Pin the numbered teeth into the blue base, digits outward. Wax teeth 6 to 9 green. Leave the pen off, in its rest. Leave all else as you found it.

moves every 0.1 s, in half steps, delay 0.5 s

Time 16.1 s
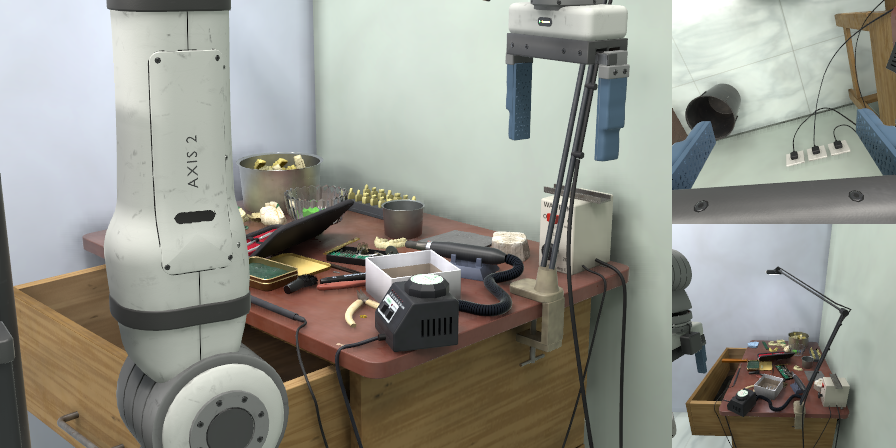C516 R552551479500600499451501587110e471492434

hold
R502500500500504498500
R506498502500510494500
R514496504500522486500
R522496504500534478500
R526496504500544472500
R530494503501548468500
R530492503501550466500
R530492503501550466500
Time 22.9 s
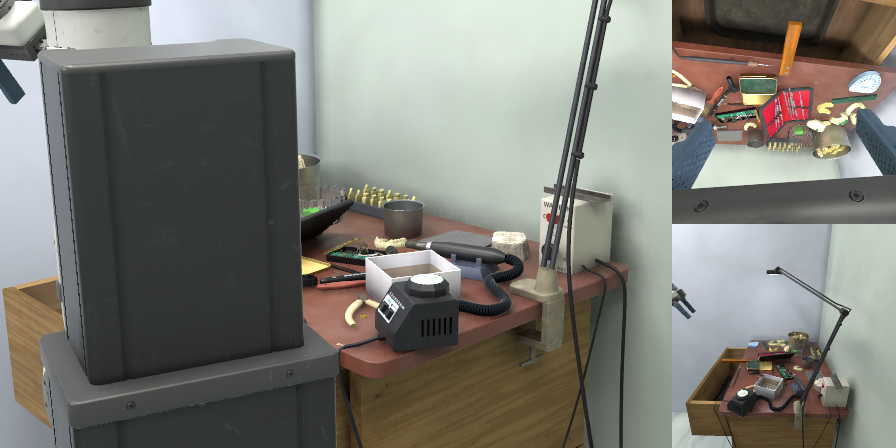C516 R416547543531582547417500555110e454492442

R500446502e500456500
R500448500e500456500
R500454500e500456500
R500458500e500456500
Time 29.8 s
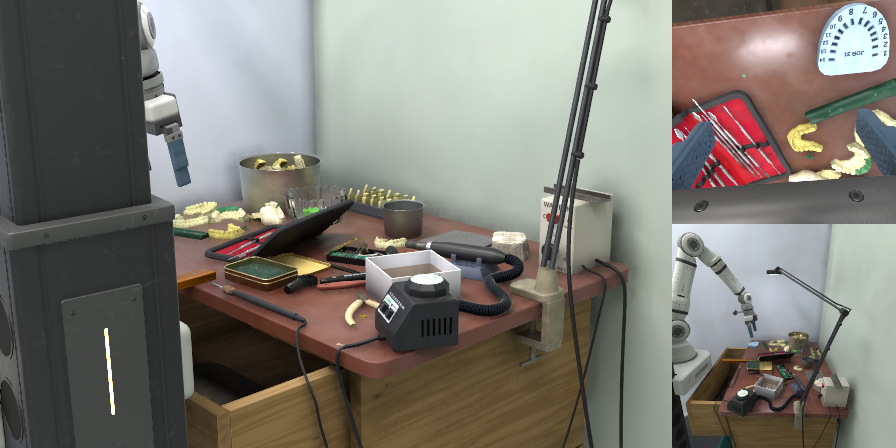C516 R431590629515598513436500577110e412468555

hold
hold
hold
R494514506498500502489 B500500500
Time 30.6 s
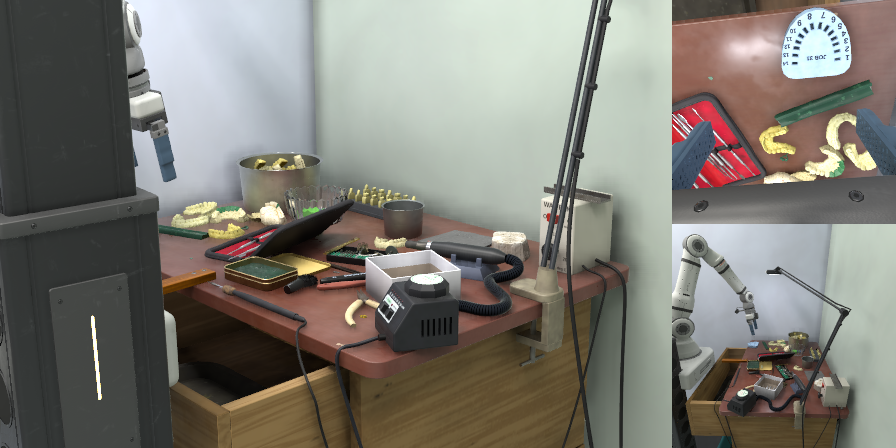C516 R426590636515598513436500576110e406468563

R480548520494500506500
R488522508
R496508502
hold
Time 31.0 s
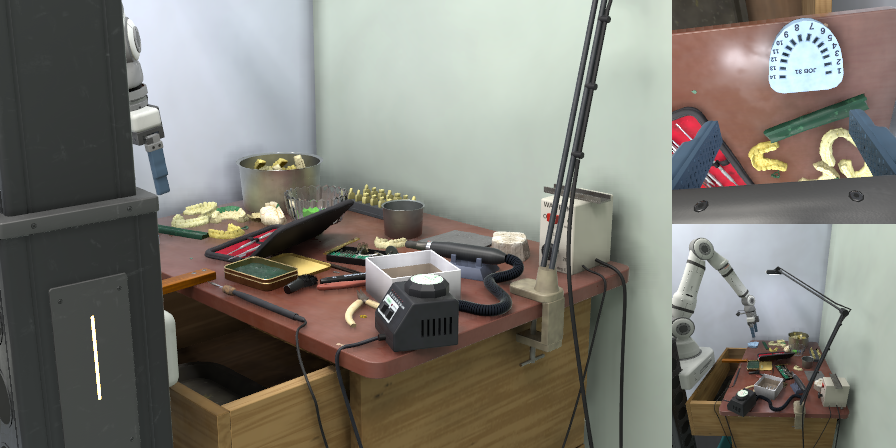C516 R422598640512599510436500576099e406470570

hold
R500514500
R498528500
R498542500
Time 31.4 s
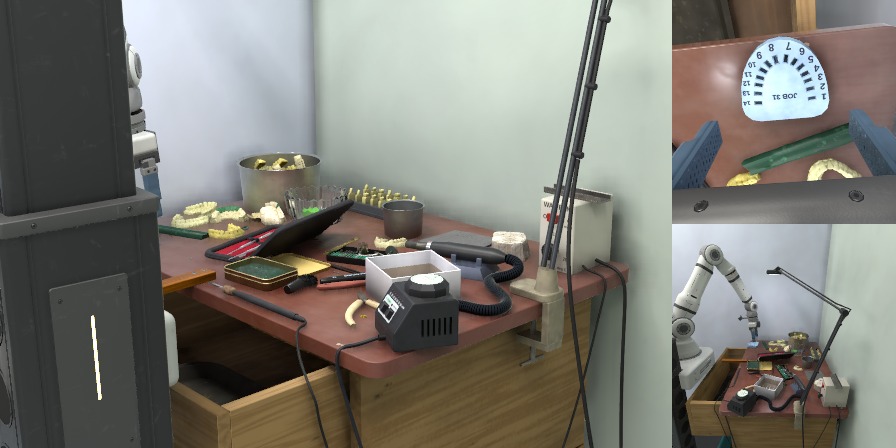C516 R418607643508599506436500576099e407476582

R498542500500498500500
R498540500
R500532500
R500518500
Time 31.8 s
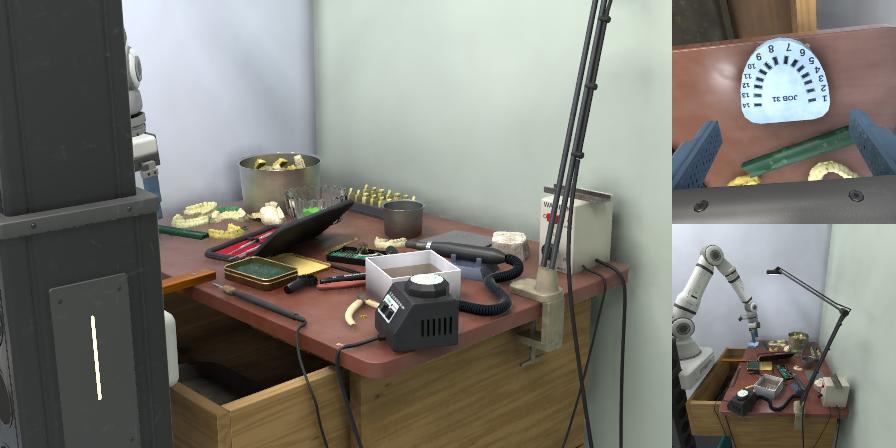C516 R418610643508599506436500576099e407477585

hold
hold
R500498500500500500471
hold
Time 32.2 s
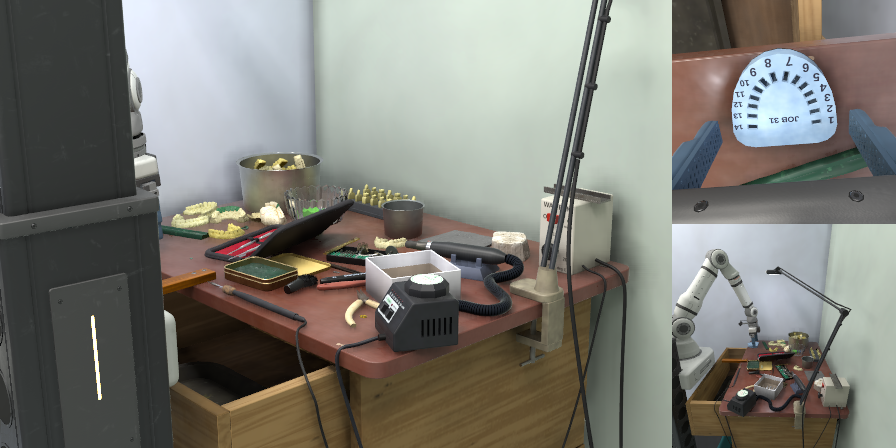C516 R418617643508600506435500576099e407480589

hold
R500500500
hold
hold
hold
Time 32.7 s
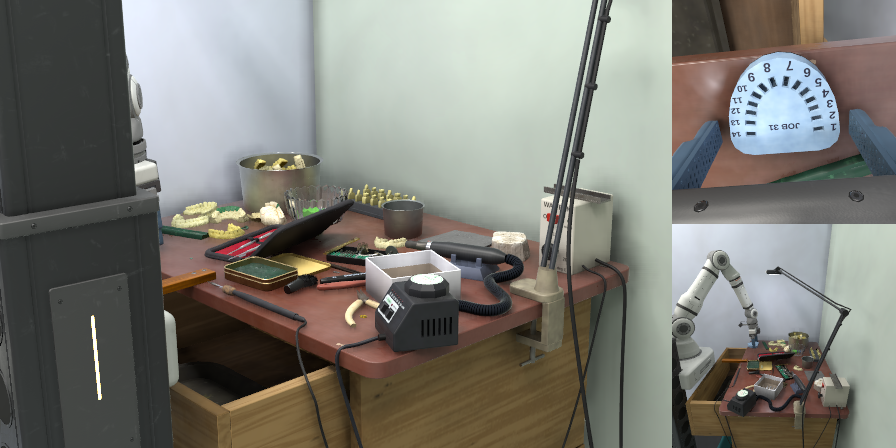C516 R418619643508600506435500576097e408482591

hold
R502484498
R506470494
R526466472
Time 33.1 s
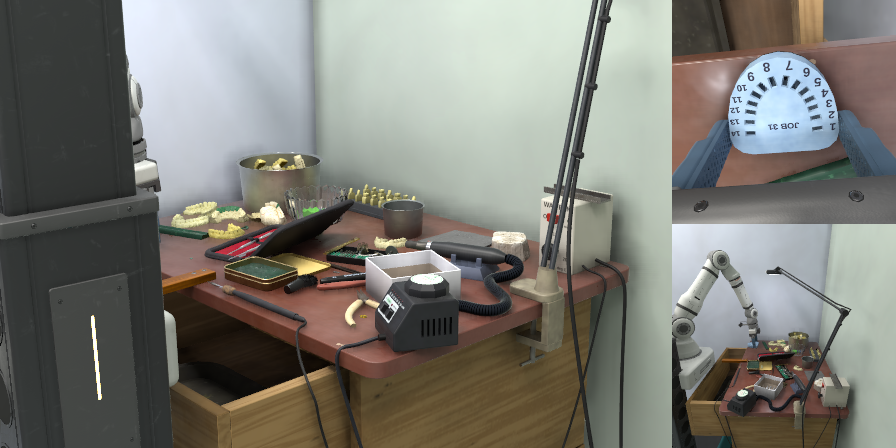C516 R418619643508600506435500576081e408482591

R545474447
R563486427
R569494417
R573498415
R573498415
R569500421
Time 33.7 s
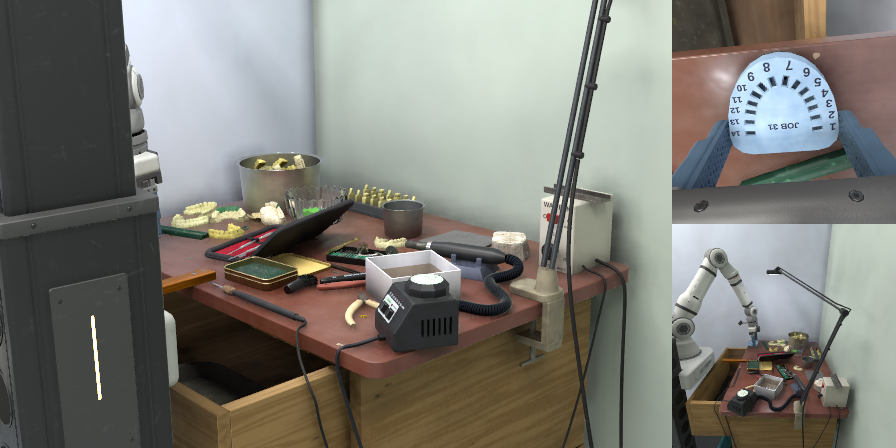C516 R420614641508599506435500576081e408479587

R559506433
R537520457
R516530482
R502530496
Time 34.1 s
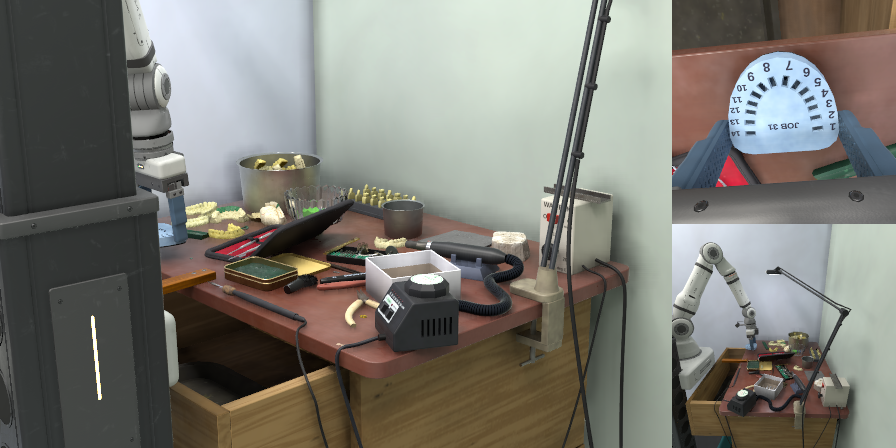C516 R433613626507600507435500576081e415474577

R500520500
hold
hold
R500502500500500500510
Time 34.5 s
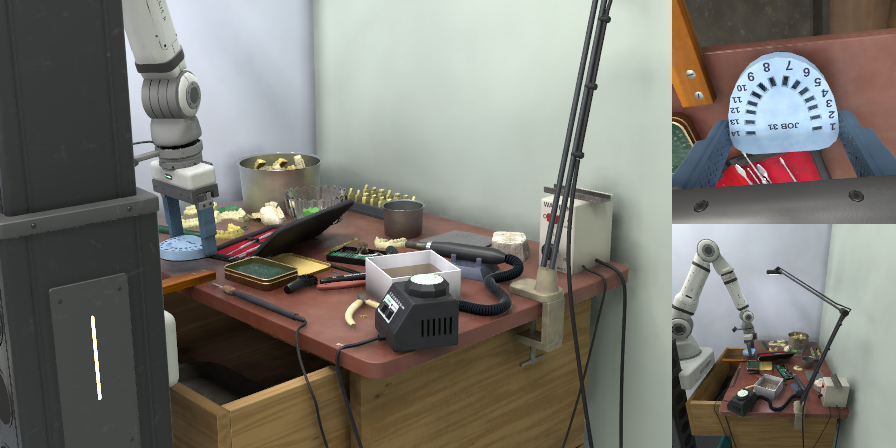C516 R445615612507600506435500576081e422474573

hold
hold
R500500500
R500498500
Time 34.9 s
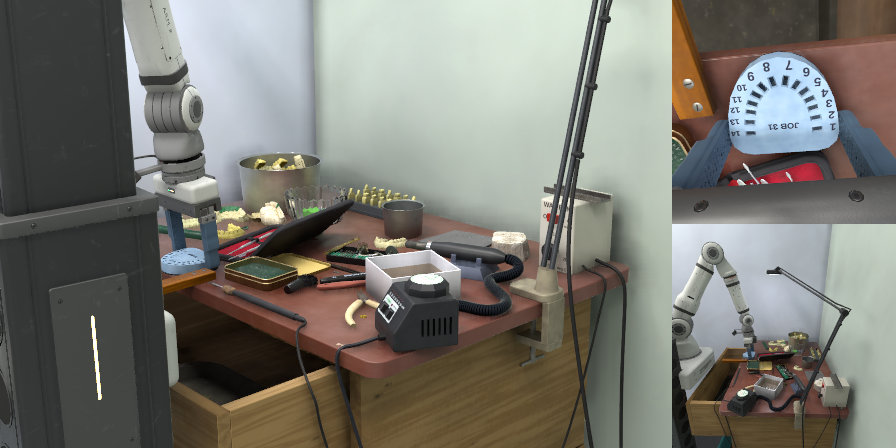C516 R445619612508600506435500576081e424475575

R500492500
R500480500
R500464500
R500454500
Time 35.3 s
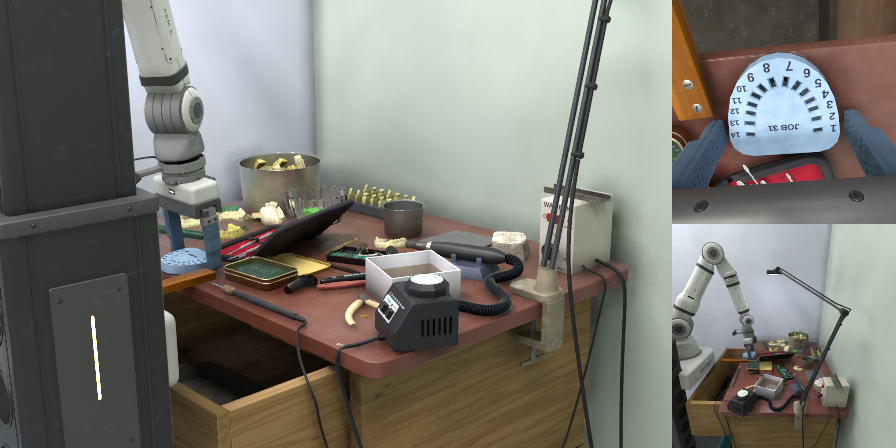C516 R445619612508600506435500576091e424475576

R500458500
R500470500
R500486500
hold
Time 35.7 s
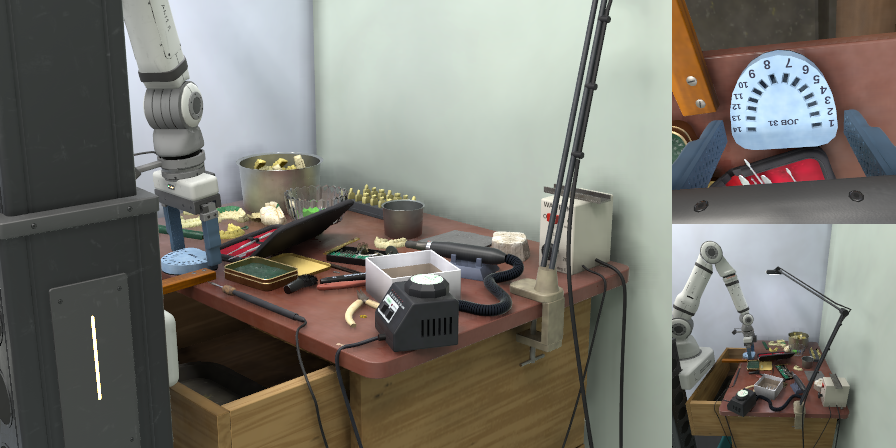C516 R445615612508600506435500576091e422473572

R500500500
hold
R502498502500500500485
R508486508
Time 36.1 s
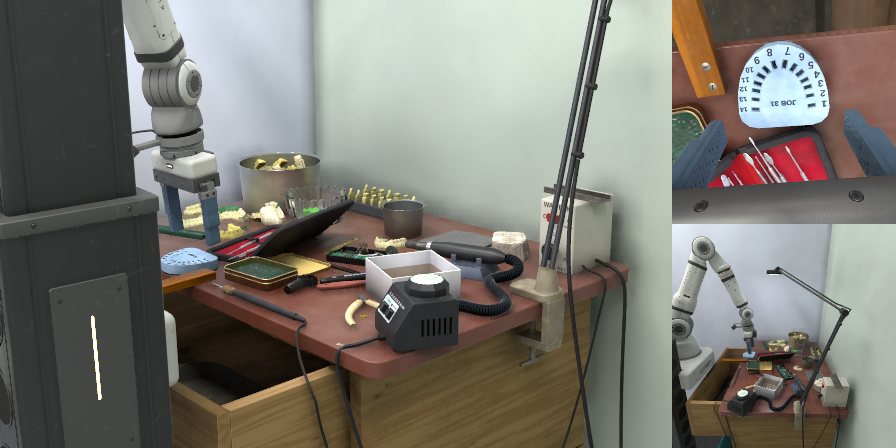C516 R445609612508599507435500576091e419471567

R520472518500502500500
R543458539506512498500
R565452559510524494500
R587466578520544492500
R602486590528560490500
R608498596534568489500
